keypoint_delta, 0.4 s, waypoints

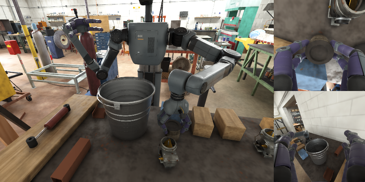R -291 44 832, 52 7 -85, -85 13 -51, 151, tips 22 -87 176, 22 87 176, -22 87 176, -22 -87 176. L 175 491 510, 0 100 0, -100 0 -6, 61, tips 23 40 175, 22 -40 175, -22 -47 175, -22 48 175. Camera 558, -1 48 88, 100 1 0

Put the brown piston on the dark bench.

R500500500 L500500501481499499519499501t500511500i500487500m500491500r500509500
